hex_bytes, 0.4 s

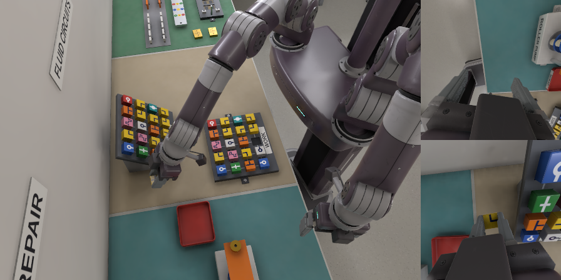R -175 787 373, -45 89 -12, -26 0 96, 29. L 255 702 194, 0 100 2, -100 0 9, 94. Base. Camera 868, -2 84 54, 100 2 0

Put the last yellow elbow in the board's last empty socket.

45D8385F2B017F223EFFF7F97FB7FD800800800000800800800
